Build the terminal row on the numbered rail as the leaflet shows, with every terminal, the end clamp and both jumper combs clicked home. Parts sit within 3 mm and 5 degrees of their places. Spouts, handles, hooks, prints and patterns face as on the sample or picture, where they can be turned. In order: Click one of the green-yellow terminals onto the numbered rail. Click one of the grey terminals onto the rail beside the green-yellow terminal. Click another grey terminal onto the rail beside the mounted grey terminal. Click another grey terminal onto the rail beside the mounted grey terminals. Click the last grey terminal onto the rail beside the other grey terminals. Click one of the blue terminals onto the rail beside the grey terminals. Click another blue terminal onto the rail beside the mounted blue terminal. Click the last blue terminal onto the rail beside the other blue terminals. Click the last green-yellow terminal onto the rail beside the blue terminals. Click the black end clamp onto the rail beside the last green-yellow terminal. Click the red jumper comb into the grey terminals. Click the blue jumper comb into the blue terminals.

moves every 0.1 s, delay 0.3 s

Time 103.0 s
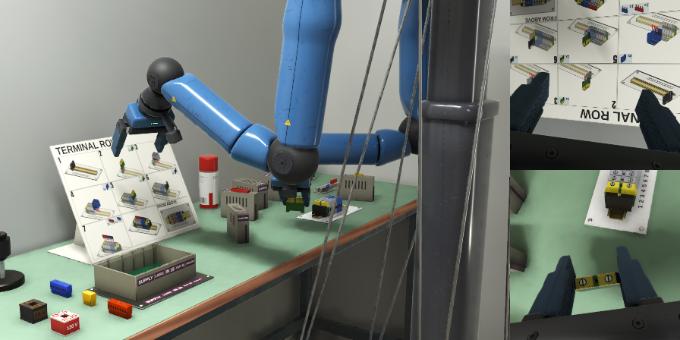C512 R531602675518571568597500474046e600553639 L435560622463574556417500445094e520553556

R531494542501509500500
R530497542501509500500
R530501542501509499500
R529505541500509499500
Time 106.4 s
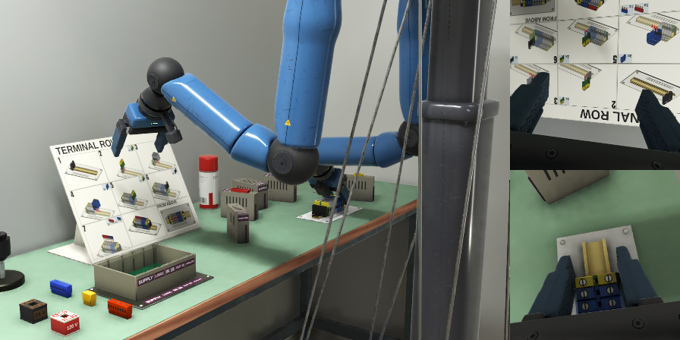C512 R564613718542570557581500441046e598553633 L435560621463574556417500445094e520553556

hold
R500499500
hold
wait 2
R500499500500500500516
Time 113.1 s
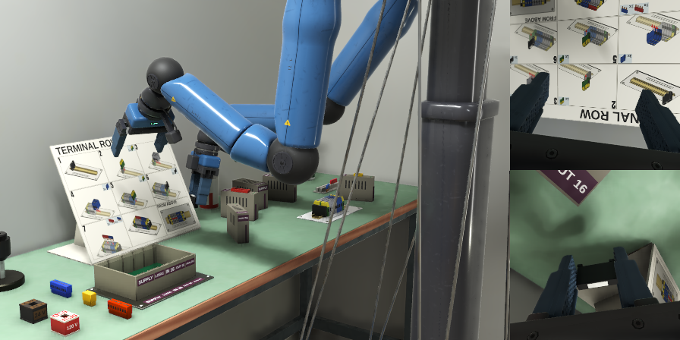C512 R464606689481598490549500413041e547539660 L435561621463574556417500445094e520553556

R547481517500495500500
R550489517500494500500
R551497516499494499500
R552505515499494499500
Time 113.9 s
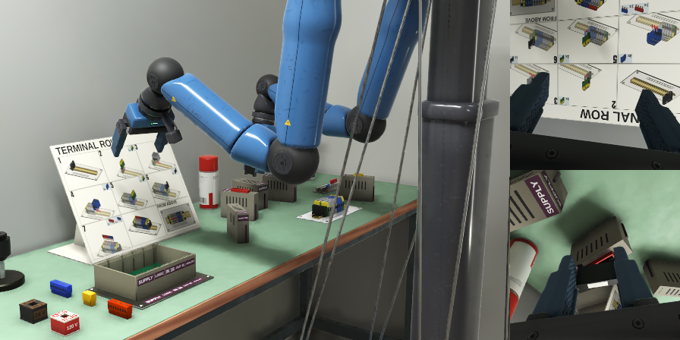C512 R504589702482597486562501422041e572550657 L435560621463574556417500445094e520553556

R550515515501494499500
R551513515501495499500
R551511516500495499500
R551509516500494499500
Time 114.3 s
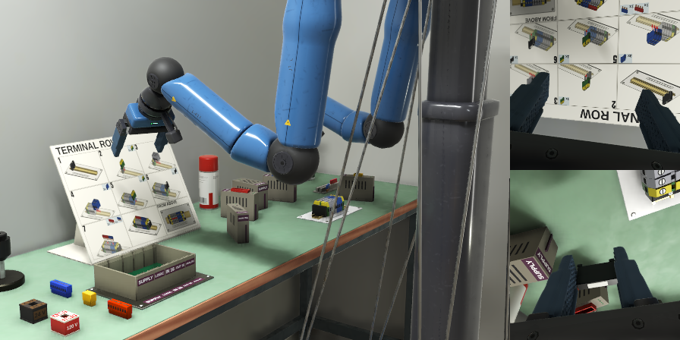C512 R527596708483597485569501428041e582552653 L435560621463574556417500445094e520553556

R550509516500494499500
R543511514500494499500
R534514511501494498500
R519518506501496498500
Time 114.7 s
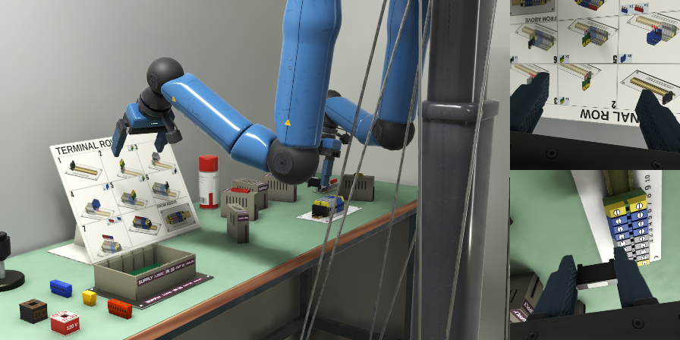C512 R549601715485597484575501434041e587553650 L435560621463574556417500445094e520553556

R507520502500498499500
R502516501
R500511501
R500506500
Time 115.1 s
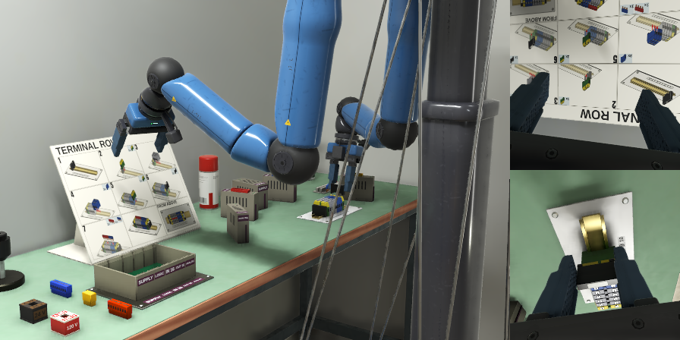C512 R564607719488598483580500440041e588553651 L435560621463574556417500445094e520553556

hold
hold
hold
R499500500
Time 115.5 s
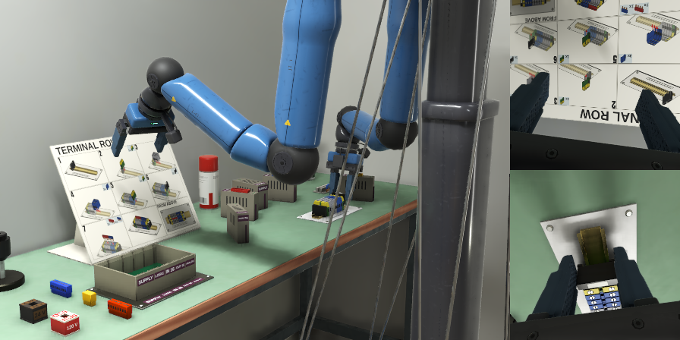C512 R564613719488598482581499441041e588553652 L435560621463574556417500445094e520553556

R498502499501500500500
R498504498
R499504497501500499500
R499505497
R499505499
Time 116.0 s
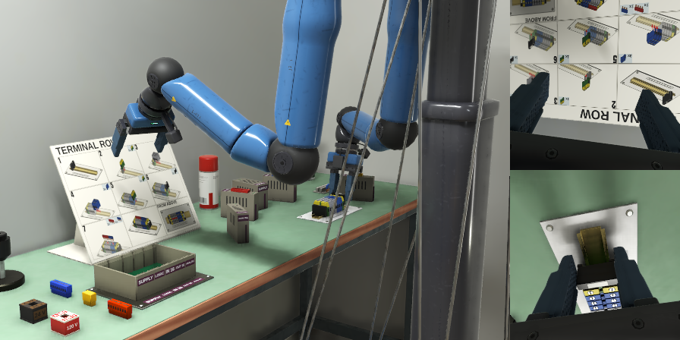C512 R564613719488598483581500441041e588553651 L435560621463574556417500445094e520553556

R500505500
R500505501
R500506501
R500508501
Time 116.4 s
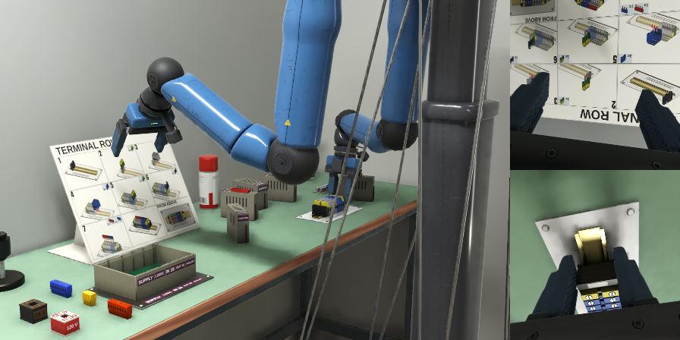C512 R563615718489598484581499441041e589553650 L435560621463574556417500445094e520553556

R500501501500500500500
hold
hold
hold
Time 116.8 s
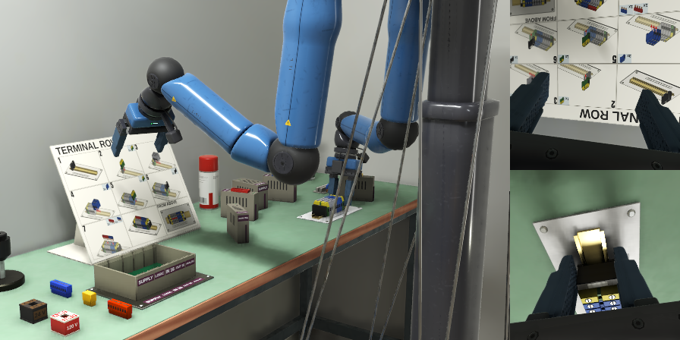C512 R563616718488598483581499441041e588553651 L435560621463574556417500445094e520553556

hold
hold
R500499501501501499500
R500498501
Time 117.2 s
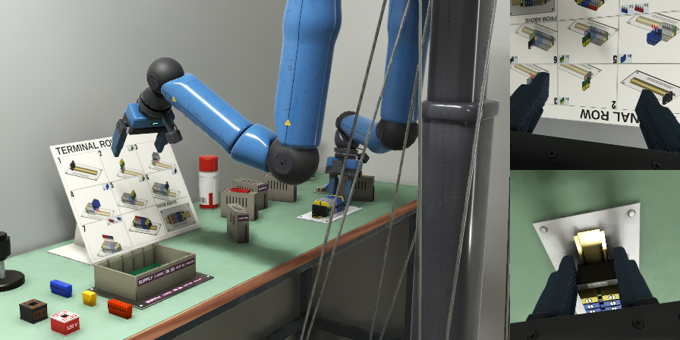C512 R563616718488598483581499441041e588553651 L435560621463574556417500445094e520553556

hold
hold
R500499500500500500500
hold
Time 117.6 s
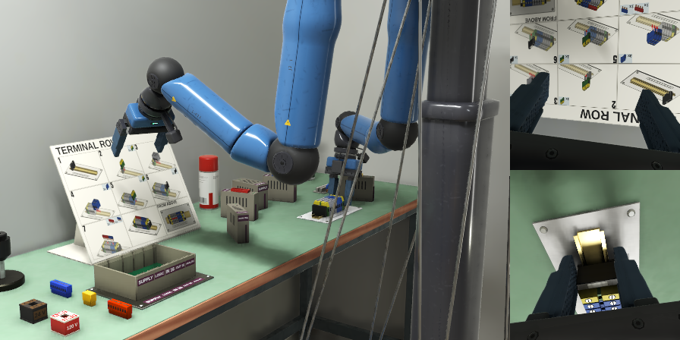C512 R563616718489598483581499441041e588553650 L435560622463574556417500445094e520553556

hold
hold
R500500500
hold
hold
hold
R500500500500500500516
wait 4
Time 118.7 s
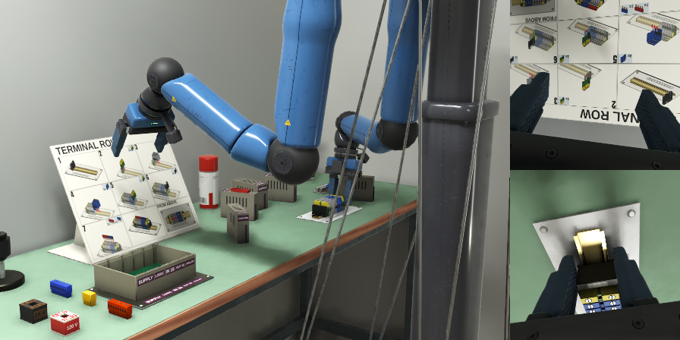C512 R563616718488598483581499441041e588553650 L435560621463574556417500445094e520553556

R500496500
R500491501501500500500
R500486501502501499500
R500481501502501499500
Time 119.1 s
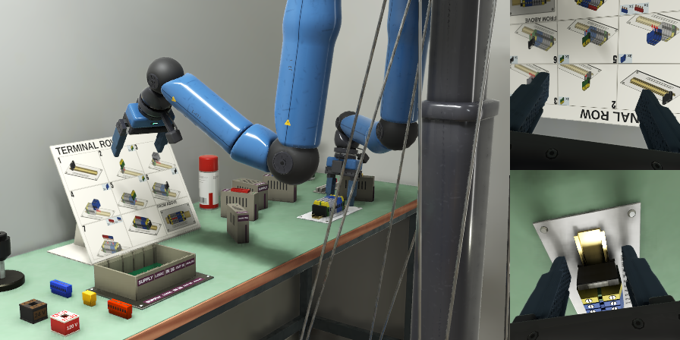C512 R563616718488598483581499441057e588553650 L435560621463574556417500445094e520553556

R501479508505500496500
R502479520510500493474
R502479533513500491500
R502479542514500490500
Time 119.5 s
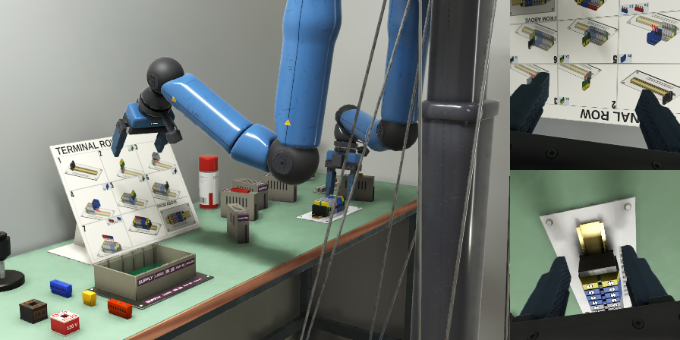C512 R563610718489598485580500440057e589553649 L435560621463574556417500445094e520553556

R502479547514500490500
R503480549514500490500
R503482549514499490500
R503484549514499490500
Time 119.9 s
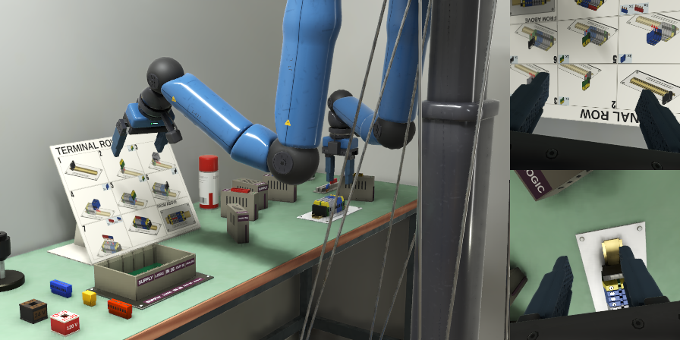C512 R564601731502600503580500440044e586552654 L435560621463574556417500445094e520553556

R503488549514500490500
R503494551514500490500
R503502551514500490500
R503510550513500491500
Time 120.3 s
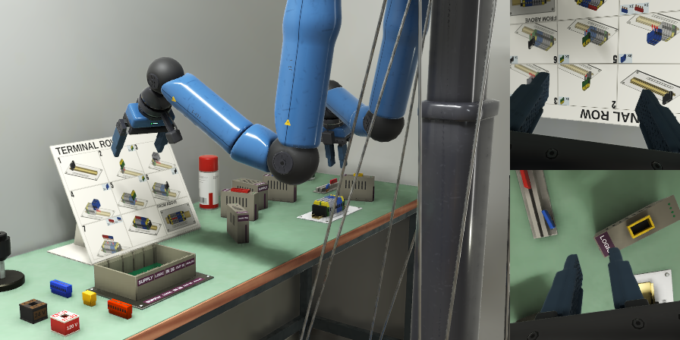C512 R566593753517596523581500441031e582549665 L435560621463574556417500445094e520553556

R503517547513500491500
R502523543513500491500
R501524533511499493500
R501521520510499494500
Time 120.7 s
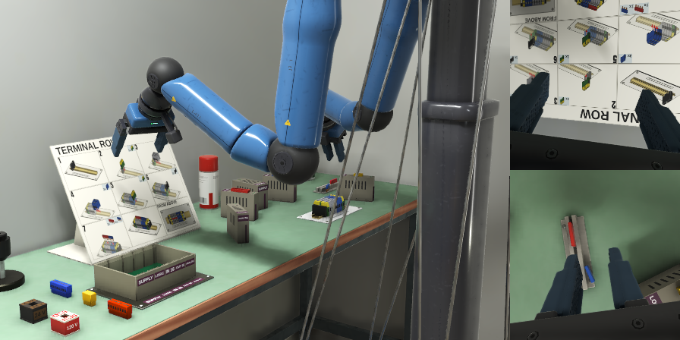C512 R568594779533584543580499441031e576542680 L435560621463574556417500445094e520553556

R501517509507500496500
R501513502
R501508499
hold
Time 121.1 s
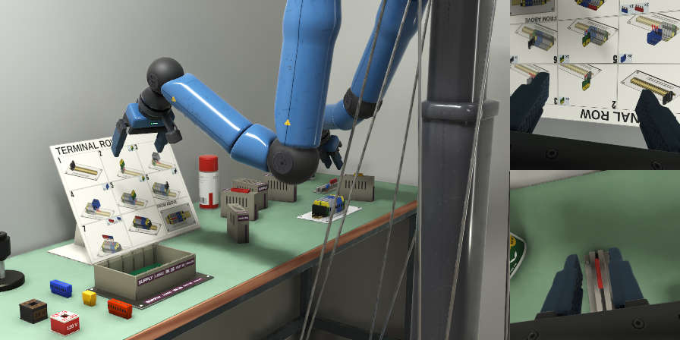C512 R568604791541572556581499441031e572537688 L435560622463574556417500445094e520553556

hold
R500501500
R500504499
R501507499
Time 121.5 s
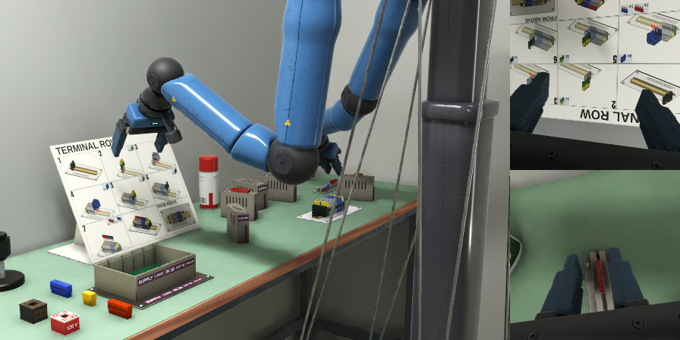C512 R569607791542571557581500441031e571536689 L435560621463574556417500445094e520553556

R501510499
R501511500501500500500
R500508500
R500504500
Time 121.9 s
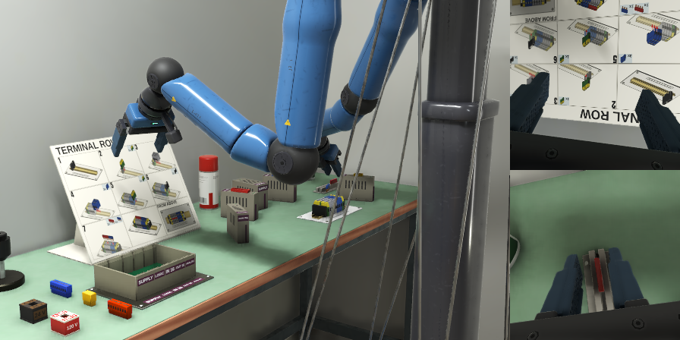C512 R569609791542571557581500441031e571536689 L435560621463574556417500445094e520553556

R500502500
hold
hold
R500500500500500500469
